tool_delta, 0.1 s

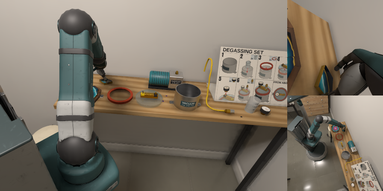R -204 577 941, 30 94 17, -48 0 88, 43, tips 15 7 124, 15 87 126, 7 44 74. Camera 610, 3 59 80, 100 -6 0

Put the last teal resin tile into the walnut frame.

R497499495505513515499t500500500i500501500m500500500
